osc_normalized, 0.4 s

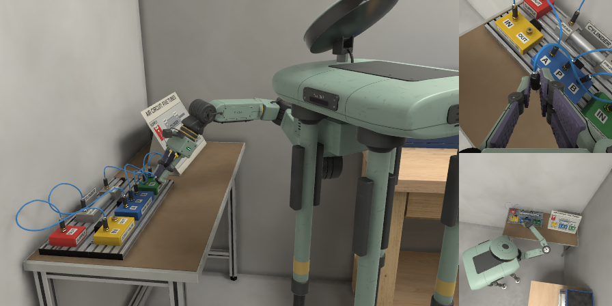R 500 412 951, -5 63 -77, 97 22 11, 13. Base. Camera -723 735 1462, 86 -40 -33, -43 -90 -2

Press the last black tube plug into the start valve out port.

[-0.178, 0.404, -0.014, 0.394, 0.130, -0.122, 1.00, 0.000, 0.000, 0.000]
